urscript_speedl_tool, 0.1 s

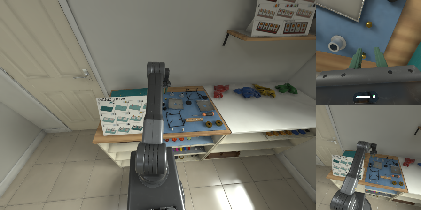R 67 698 857, 0 100 0, -92 0 -39, 30. Base. Head -6 46. Camera 759, 0 72 69, 100 0 0

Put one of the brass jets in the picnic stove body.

speedl(in_tool([0.035, 0.009, -0.015, 0.04, -0.08, -0.67]), a=5)
rq_move(185)
set_base([0.000, 0.000, 0.00])
set_head([0.00, 0.00])
